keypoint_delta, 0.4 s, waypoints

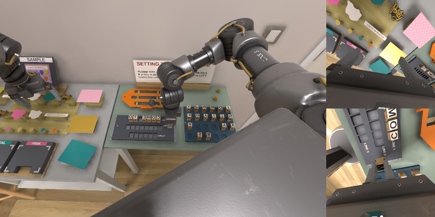R 33 635 353, 1 100 -1, 3 1 100, 20. L -517 512 388, 0 100 0, 92 0 39, 110. Base. Head -28 55. Camera 717, 0 82 57, 100 0 0

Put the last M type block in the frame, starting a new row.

R455502505498500522498500482 L501500499 B500500500
